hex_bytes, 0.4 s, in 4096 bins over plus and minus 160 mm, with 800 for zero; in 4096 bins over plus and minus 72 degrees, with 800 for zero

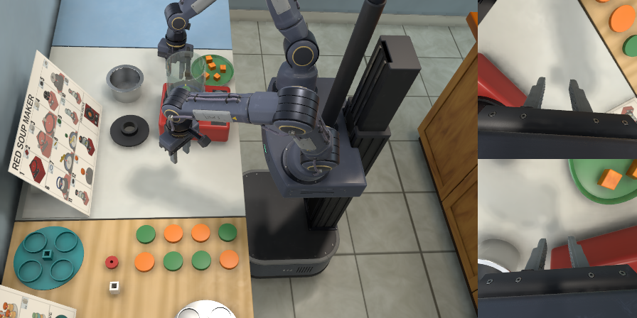R -113 1232 1148, -3 99 -15, 97 -1 -24, 34. L -69 1155 763, 0 100 0, -66 0 -75, 38. Base. Camera 2168, 7 83 55, 100 -9 0

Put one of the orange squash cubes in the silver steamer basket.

7EF7FC8458037EF7D0B0D800800800800800800A69800800800
